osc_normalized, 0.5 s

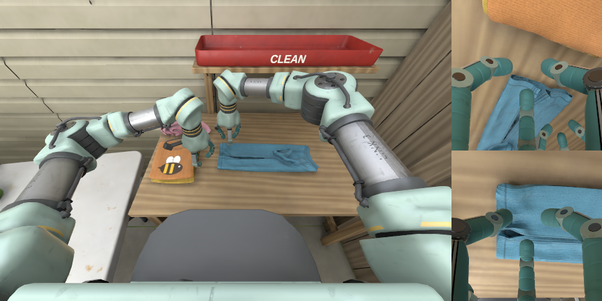R 590 -14 79, 3 -3 -100, -44 -90 2, 36, tips 0 -26 147, 22 13 146, -23 13 146. L 474 96 87, 10 -4 -99, 62 79 4, 36, tips 0 26 146, 23 -13 147, -23 -13 146. Base. Head 0 48. Camera 106 1 540, 66 0 -75, 0 -100 0

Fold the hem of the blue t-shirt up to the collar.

[0.033, 0.072, -0.075, -0.023, 0.039, 0.334, 0.49, 0.000, 0.000, 0.000, 0.000, 0.000, 0.000, 0.000, 0.000, 0.000, 0.026, -0.246, -0.070, -0.073, 0.015, 0.503, 0.49, 0.000, 0.000, 0.000, 0.000, 0.000, 0.000, 0.000, 0.000, 0.000, 0.000, 0.000, 0.000, 0.000, 0.000]
